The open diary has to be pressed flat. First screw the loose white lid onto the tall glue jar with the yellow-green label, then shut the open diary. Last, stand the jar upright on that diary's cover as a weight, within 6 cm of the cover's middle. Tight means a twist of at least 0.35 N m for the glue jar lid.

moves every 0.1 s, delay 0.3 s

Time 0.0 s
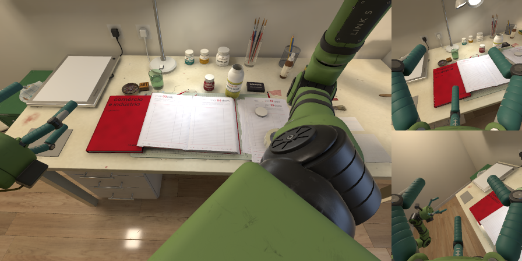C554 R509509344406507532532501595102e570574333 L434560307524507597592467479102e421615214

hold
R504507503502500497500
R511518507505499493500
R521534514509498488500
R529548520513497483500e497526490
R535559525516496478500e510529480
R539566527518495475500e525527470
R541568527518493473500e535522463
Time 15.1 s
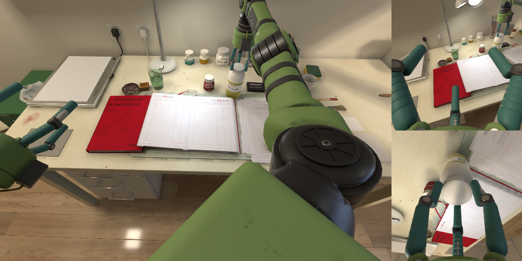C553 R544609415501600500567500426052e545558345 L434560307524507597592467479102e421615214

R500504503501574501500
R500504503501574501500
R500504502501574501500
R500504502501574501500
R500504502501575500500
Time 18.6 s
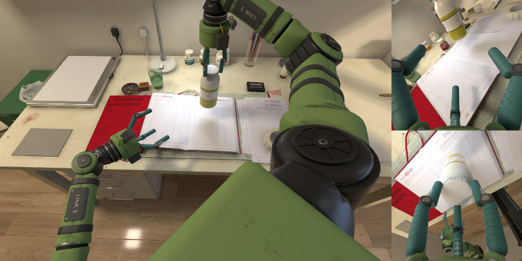C554 R510590378501600500600499502052e563557340 L468616340574507566567500425102e436614233

R473500470499436500500
R472500470499436500500
R472501470499435500500e487497505
R471502469500435500500
R471502469500436501500
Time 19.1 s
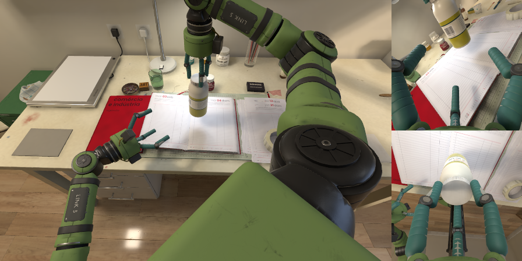C554 R500590367501600500563499577052e560556341 L468617340574507566567500425102e436614233

R470502467500436501500e484498505
R470503468499437500500e480496506
R471503468500439500500e480497505
R473503470500444500500e479499505
R478502475500454500500e481500504
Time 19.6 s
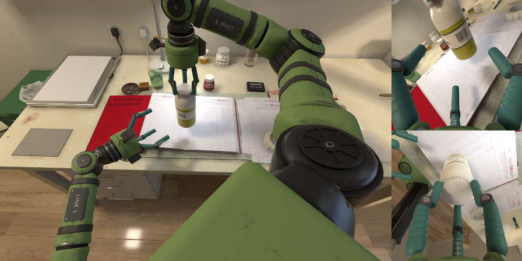C554 R488592355500600500482500598052e554556343 L468617340574507566567500425102e436614233

R483502481500465500500e486498503
R490500489500479500500e491497502
hold
hold
hold
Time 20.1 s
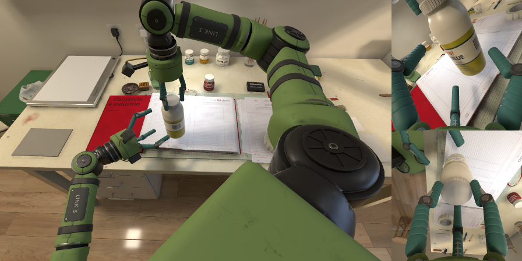C554 R480593346500600501430500571052e547555345 L468617340574507566567500425102e436614233

hold
hold
hold
L508501507
L517501515
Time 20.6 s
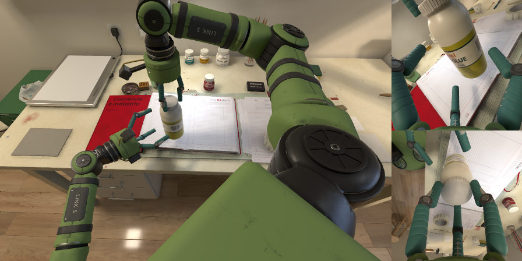C554 R479593345500600500427500569052e547554345 L468616340574507566567500425102e436614233

L526502522
L530503526
L530503525e515484525
L527502523e511484523
L518501515e506487516
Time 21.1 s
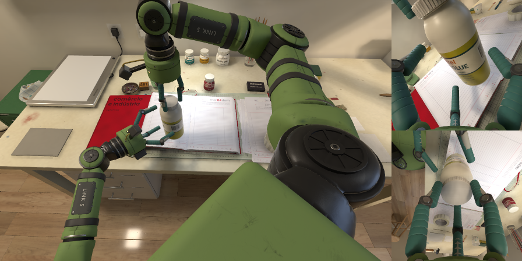C554 R479593345500600501428500569052e547554345 L474617345575507566566500425102e439612238

Le502493509
hold
hold
L500500500
L500500500500500500460
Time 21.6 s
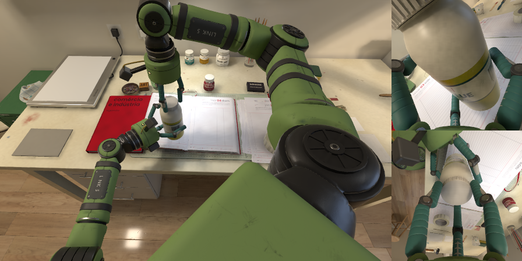C554 R479594345500600500428500569052e547554345 L481618351575507566566500425102e442608244

L500500500500500500460
L500500500500500500460
R500498499499499500500 L500500499500500500490
L501500499500500500490
L501500499500500500490
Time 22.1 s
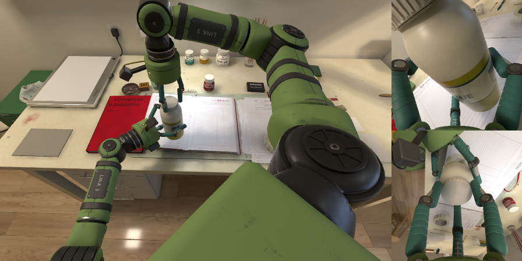C554 R480594345500600501428499569052e547554345 L481618352575507566567500425096e442608244

hold
hold
L500500500501500501500
hold
hold
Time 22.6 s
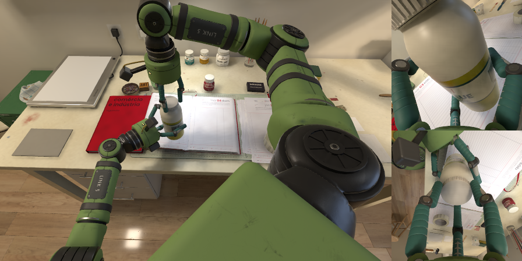C554 R480594345500600500427500568052e547555345 L481618351574507566567499425095e442608244

hold
R500498499499520500500
R500498499499539500500
R500498499499557500500
R500498499499563500500
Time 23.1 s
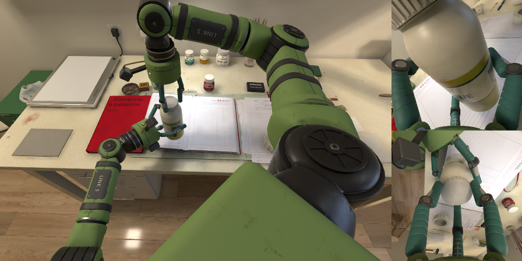C554 R480594345500600501429500570052e547555345 L481618351575507566567499425095e442608244

R500498499499566500500
R500498499499566500500
R500498499499566500500
R500498499499566500500
R500498499499567500500
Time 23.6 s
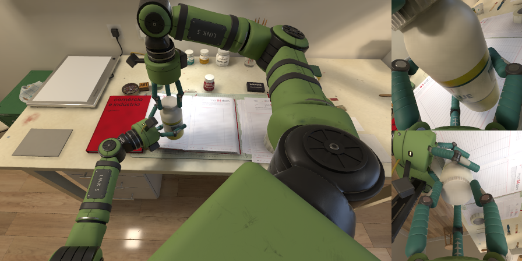C554 R480594345500600501501499600052e547555345 L481618351575507566566499425095e442608244

R500498500499567501500
R500498500499567501500
R500498500499563501500
R500498499499547501500
hold
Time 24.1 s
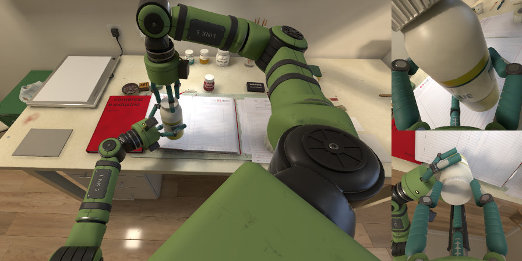C554 R480594345501600501578499563052e547555345 L481618351575508566566500425095e442608244

hold
R499498500499505501500
hold
hold
L500499500501498499510
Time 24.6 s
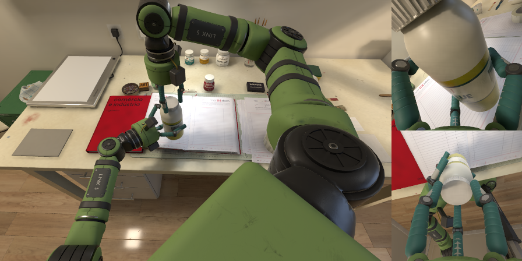C554 R480594345501600501596499528052e547555345 L481618351576508565565500424095e442608244

hold
hold
hold
L498500498
L490499491
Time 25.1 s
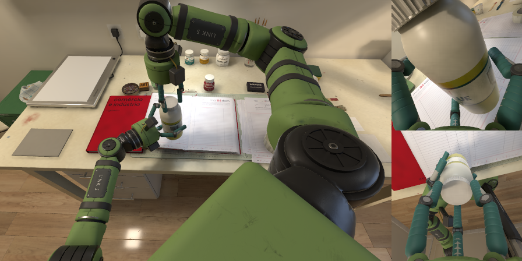C554 R479594345500600500596500526052e547555345 L481618351575507566566500425102e442608244

L479498482499500500497
L468497471496499497500
R502498500 L461497465490497493493
R511498508 L464498467480494486500
R523498518 L472499474471491480495
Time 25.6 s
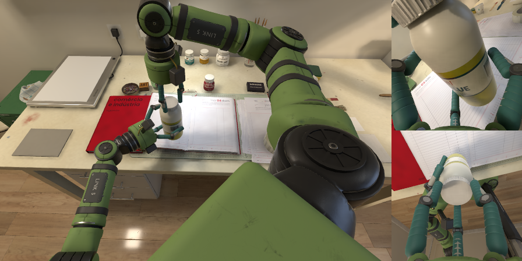C554 R479594345500600500596500527052e547555345 L476618347574507567567499426099e438611239

R541498526 L481500481465488475500e482508473
R555499530 L486502486463486472495
R566499527 L489502489463484470500
R571498523 L490503490463483469496
R573498520 L491503491464482469500
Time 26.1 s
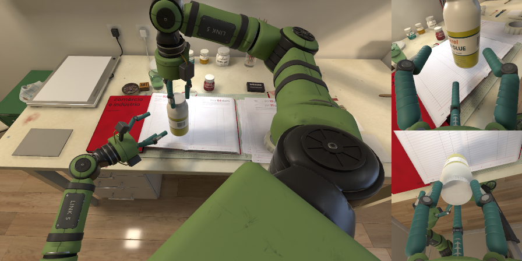C554 R489594352500600499596500527052e556555343 L466617337569514571569458442083e429615227

R574498520 L491504492465482468497
R574498520 L492504493466481468500
R575498520 L493505493466480467497
R575498520 L493506493467479467500e513509491
R575498520501501500500 L493506493468478466497
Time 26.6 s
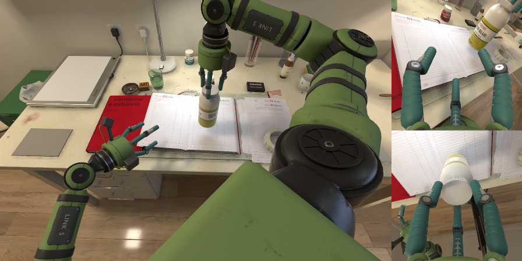C554 R517594361500600499596500527052e579551332 L462619334559524577550414488076e426616221

R574498519e532493467 L494507494469477466500
R572498519e525494470 L494509495470476466500
R563498516501500499500 L494510495471475466500
R551499513 L494512495472474466497
R532498508 L495515495474474466500
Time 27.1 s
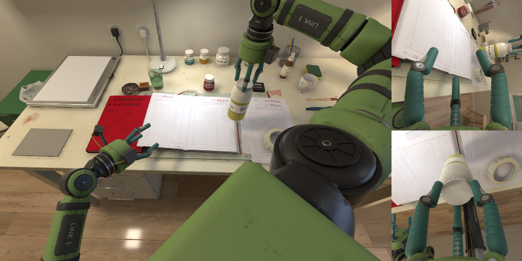C554 R545594369499600500597501526052e593547318 L459621332549534581505407536069e433619218

R517498504 L495518495476474467500
L496523496480477471500
L497524497484482477500
L498520498490489486500
L499511499495494493500
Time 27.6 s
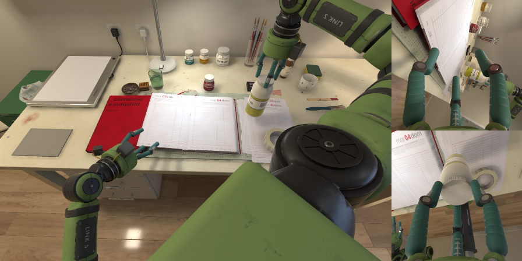C554 R559594372500600500596500526052e596546314 L457627330538543582452433557066e446623217

hold
hold
L500500499
hold
L500501501
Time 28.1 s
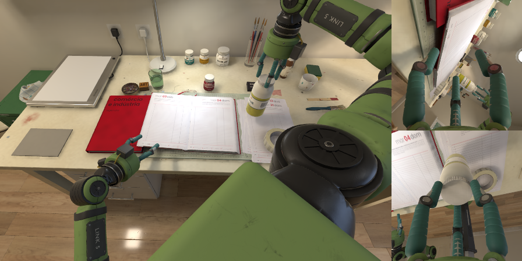C554 R559594372500600500596500526052e596546314 L457632330535545582438445556066e451624216

L500509508
L500518516
L501521522
L501517524
L502505522501502503500
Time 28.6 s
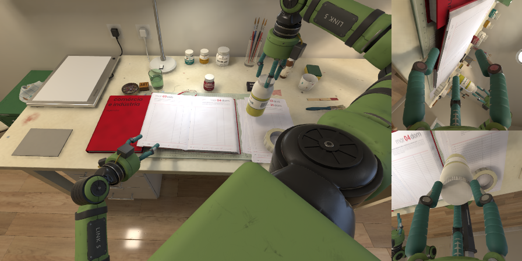C554 R559594372500600500596500526052e596546314 L457634331535545582438445557066e451624218

L504493517504504506500
L507479510507508513500
L512468503511511519500
L520455499516515526500
L528449495520517530500
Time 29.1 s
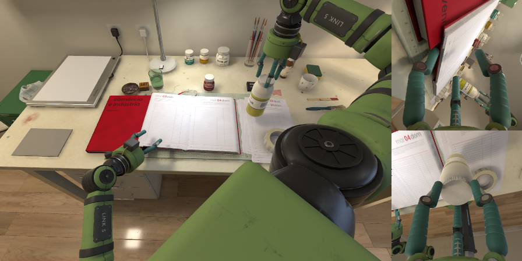C554 R559594372500600500596500526052e596546314 L458637339536545582443441557067e449621224

L536449493522519533500
L543452491522520535500
L547461492523519536500
L549470493523519536500
L548483496523518536500e490495505
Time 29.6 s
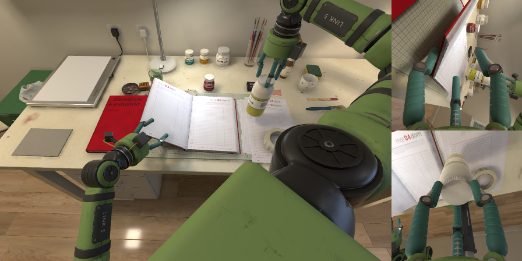C554 R559594372500600500596500526052e596546314 L468619338537540584484414548067e445621224

L546492500523519536500e488493508
L541501503522519536500e484491512
L537508505522520536500e482489515
L535511505521521535500e478485519
L534513504521522535500
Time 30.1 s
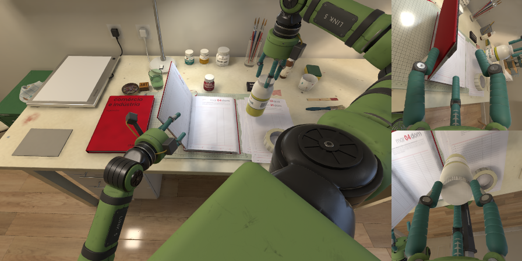C554 R559594372500600500596500526052e596546314 L486612337540533586538409517066e442619226

L534513501520523534500
L535515497520523534500
L536517494521524533500
L537520491522524532500e491485518
L536524489523524532500e498490513
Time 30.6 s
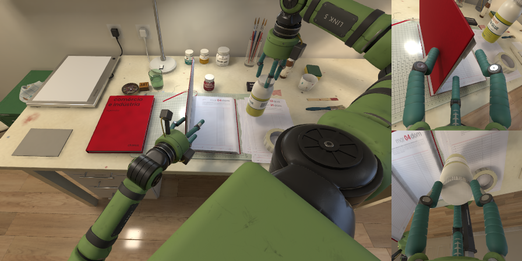C554 R559594372500600500596500526052e596546314 L500617338549531581575437478066e434613234

L532528487524524531500e503495509
L527532487525523530500e503496507
L521533487525522528500e501494508
L513531488522519524500e496492508
L506525488518516519500e493492506
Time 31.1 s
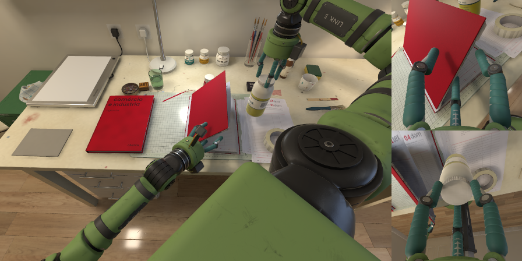C554 R559594372500600500596500526052e596546314 L513626334561531573579484441066e433609239

L497516487512510513500
L489508485
L483500482
L479495479
L477490477
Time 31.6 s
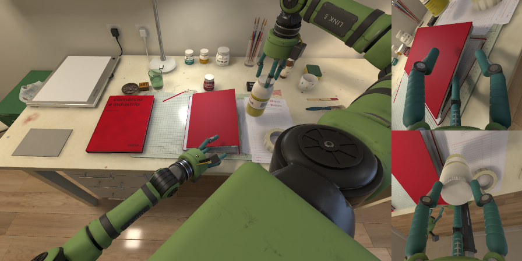C554 R559594372500600500596500526052e596546314 L516636329567531567565517426066e431607240

L477488477
L484489483
hold
hold
L499499499
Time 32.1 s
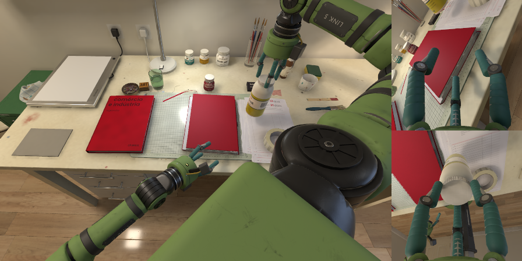C554 R559594372500600500596500526052e596546314 L508633321567531567565518426066e422608232

hold
hold
R487498500 L489494500496497500500
R473498499 L478488500493494500500
R453498499 L464481500489490500500
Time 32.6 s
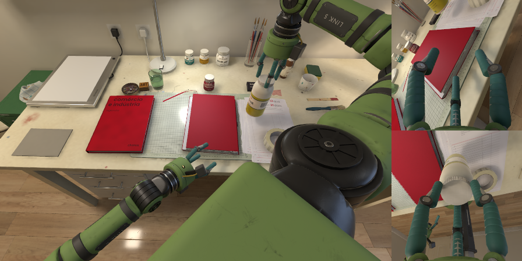C554 R559594372500600500596500526052e596546314 L507632320567531567565518426066e421608231

R440498498 L456478499486488500500e479492489
R431498498 L451475499485487500500e477488492
R429499498 L450473499484487500500
R431500498500500501500 L450473499484486500500
R436501498 L451473499484486500500
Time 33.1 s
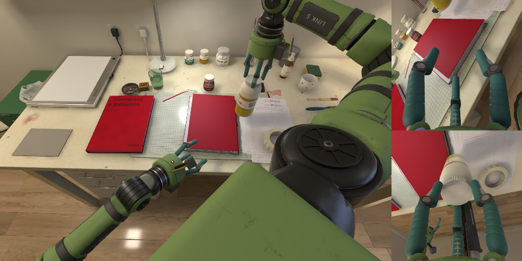C554 R543594372501600500596499526052e590548322 L495626320559540570573509433066e416606227

R450506498 L456476498485488500500
R466511499 L463480498488490500500
R482517499 L476487499492493501500
R493520500
R498521499
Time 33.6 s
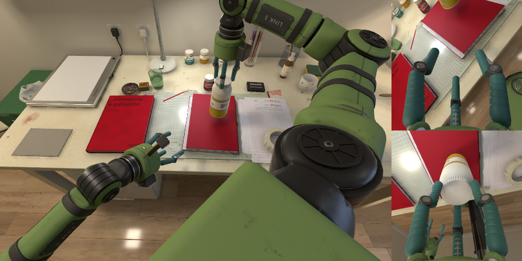C554 R520595372500600500597500526052e577552333 L477616320548555569584496446066e408599227

R500520499
R500514499
hold
hold
hold
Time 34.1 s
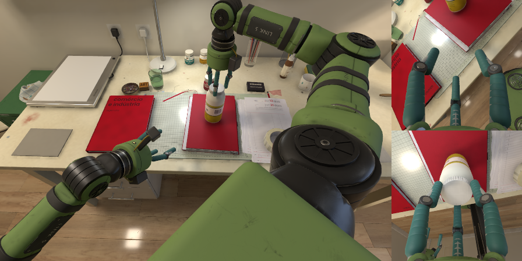C554 R518603371500600500596500526052e576554333 L474615320544558569586494449066e406598227

hold
hold
hold
R500503500499500500523
hold
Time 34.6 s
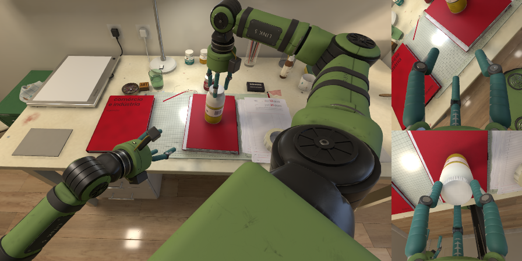C553 R518604372500600501596500526052e576554334 L474615320545558569586495449066e406598227

hold
hold
R500494500500500500506
R500484500
R500473499504500501504
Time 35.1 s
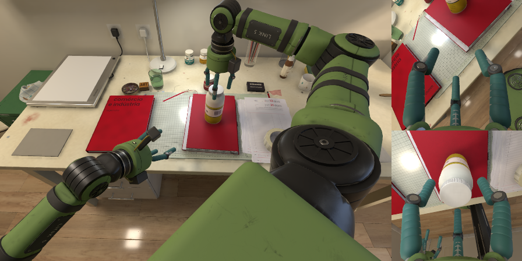C554 R518604372500600500596500526075e576554334 L474615320545558569586495449066e406598227

R501467497510500502500
R501467495516500503500
R502471493521500503500
R501476492524500504503
R501479492526500504500
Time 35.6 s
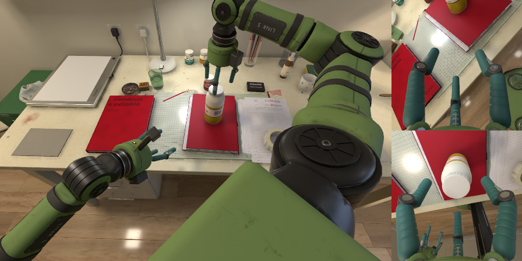C554 R518596371499600508597499526086e578552332 L474615320545558569586495449066e406598227

R501481492525500504500
R501483493522500504500
R501487494517500503500
hold
hold
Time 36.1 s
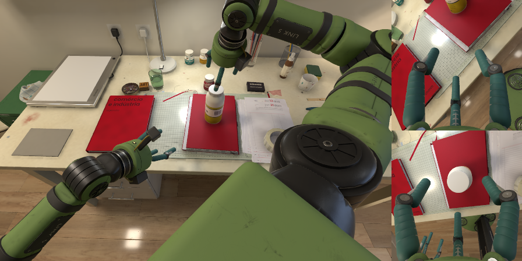C554 R518587368494592539597496525089e587549325 L474615320545558569586495449066e406598227

R500499500
hold
hold
hold
hold
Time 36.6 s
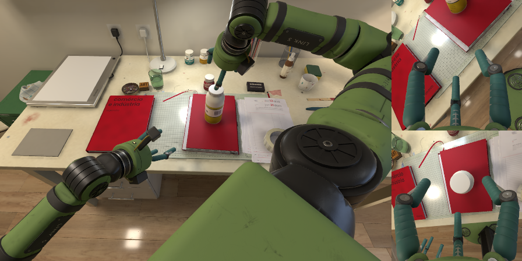C554 R519585367492588547597495525089e590548322 L474615320545558569586495449066e406598227

hold
hold
hold
hold
hold
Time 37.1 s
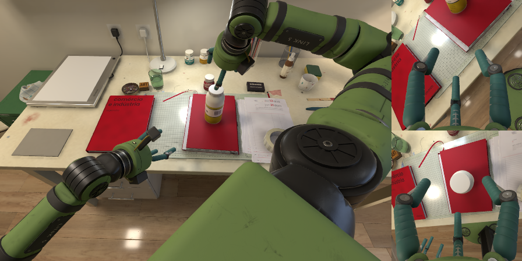C554 R519585367492588547597495525089e590548323 L474615320545558569586495449066e406598227

hold
hold
hold
hold
hold
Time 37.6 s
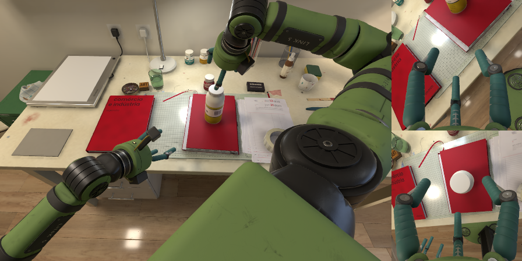C554 R519585367492588547597495525089e590548323 L474615320545558569586495449066e406598227

hold
hold
hold
hold
hold
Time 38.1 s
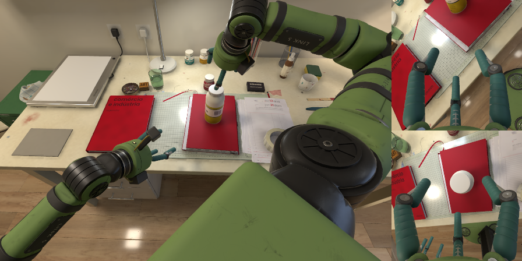C554 R519585367492588547597495525089e590548323 L474615320545558569586495449066e406598227

done
